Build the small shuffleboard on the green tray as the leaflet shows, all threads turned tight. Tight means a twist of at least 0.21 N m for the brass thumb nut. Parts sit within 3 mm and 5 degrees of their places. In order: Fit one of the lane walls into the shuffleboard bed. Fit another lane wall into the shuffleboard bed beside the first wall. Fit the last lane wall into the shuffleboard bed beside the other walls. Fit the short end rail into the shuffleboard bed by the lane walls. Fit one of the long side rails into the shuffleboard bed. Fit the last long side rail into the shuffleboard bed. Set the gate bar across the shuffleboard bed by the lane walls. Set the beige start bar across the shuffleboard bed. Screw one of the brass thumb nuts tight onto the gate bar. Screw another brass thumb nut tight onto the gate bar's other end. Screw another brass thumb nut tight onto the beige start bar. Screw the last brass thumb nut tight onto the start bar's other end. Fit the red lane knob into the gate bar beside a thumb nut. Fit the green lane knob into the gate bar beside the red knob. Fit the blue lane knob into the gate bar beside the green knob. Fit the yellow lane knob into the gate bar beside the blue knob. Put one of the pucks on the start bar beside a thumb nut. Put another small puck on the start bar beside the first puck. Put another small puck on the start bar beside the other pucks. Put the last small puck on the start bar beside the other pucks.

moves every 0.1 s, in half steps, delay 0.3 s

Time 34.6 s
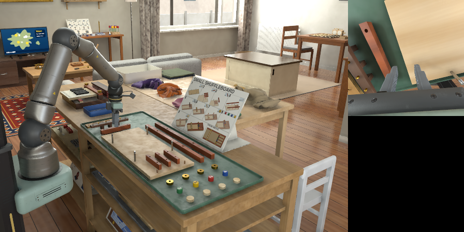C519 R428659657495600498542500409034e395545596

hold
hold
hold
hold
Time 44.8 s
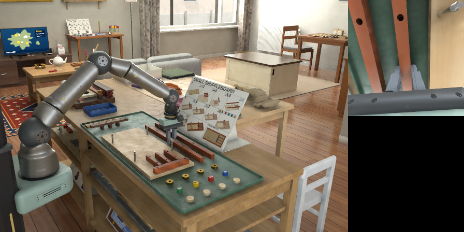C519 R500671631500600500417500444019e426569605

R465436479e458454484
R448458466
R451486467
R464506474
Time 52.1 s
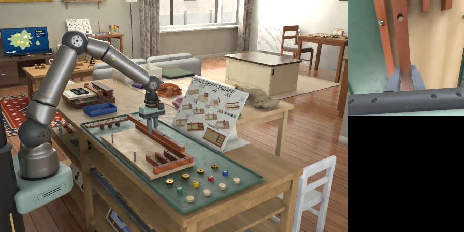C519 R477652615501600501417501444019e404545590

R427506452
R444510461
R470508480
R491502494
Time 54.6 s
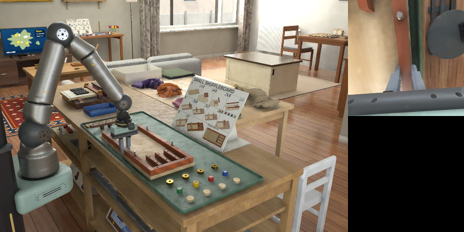C519 R449668596500600500417500444019e396538581

hold
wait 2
R500468500
R499440506500498500500
R489440528500486500500
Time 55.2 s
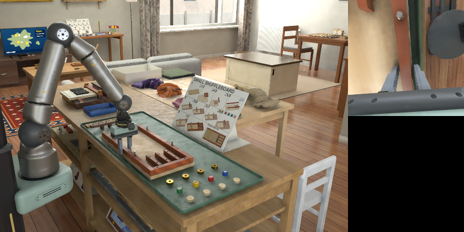C519 R449668596500600500417500444031e396538581

R480456554500474500511
R477472567500468500500
R475488568500466500500
R477496569500464500500
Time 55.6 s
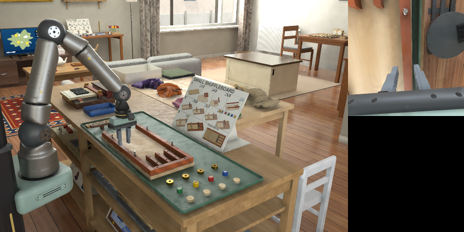C519 R448657600500600500422500438031e390535575

R475498568500464500500
R477500569500466500500
R477500569500466500500
R475500568500466500500
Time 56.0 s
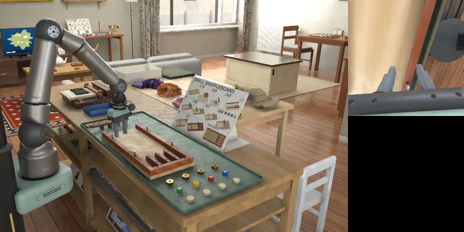C519 R442654615500600500441500419042e387535576

R475500568501464502500
R475500568501464502500
R477502569500466500500e494514536
R475502568500466500500
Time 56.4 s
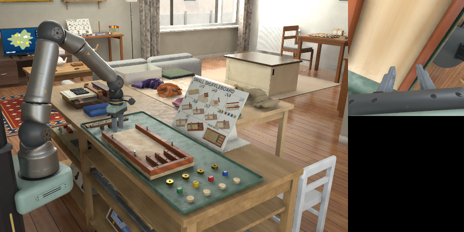C519 R436654631500600499465499406042e386536583

R475500568500466500500
R477500567500466500500
R477500569501466502500
R478500568501466502500
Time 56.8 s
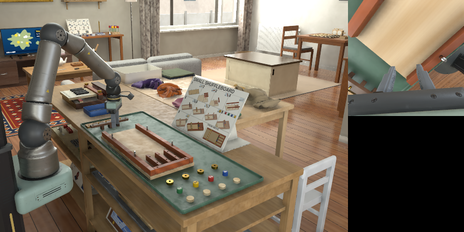C519 R431654646500600499492499400042e386540590

R475500568500464500500
R474502569502464499500
R475502568502466499500
R477502567500466500500
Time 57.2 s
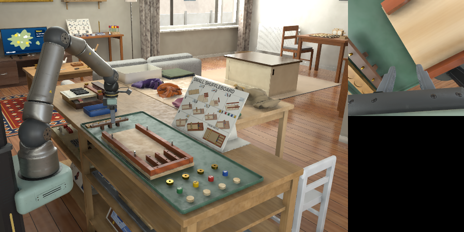C519 R425654661500600499519499402042e386543598

R477504567501466502500
R481508556501472502500
R486510542500480500500
R492508523502488499500
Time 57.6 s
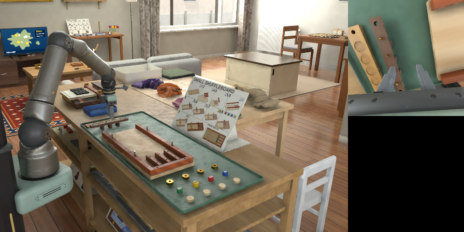C519 R419655676500600499545499411042e386549606

hold
hold
hold
R500524500
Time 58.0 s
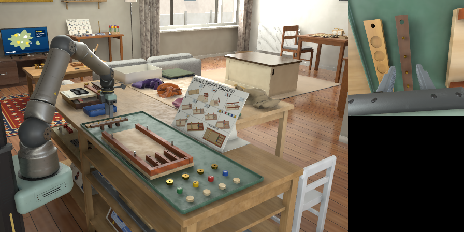C519 R417657684500600500556500417042e387553611

R499548498
R499548498
R500532500
R500516500
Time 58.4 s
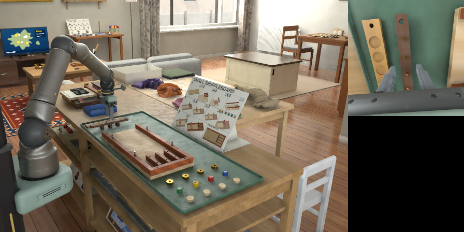C519 R417660684500600500556500417042e387554612

hold
R500500500
R500500500500500500460
R500500500500500500460
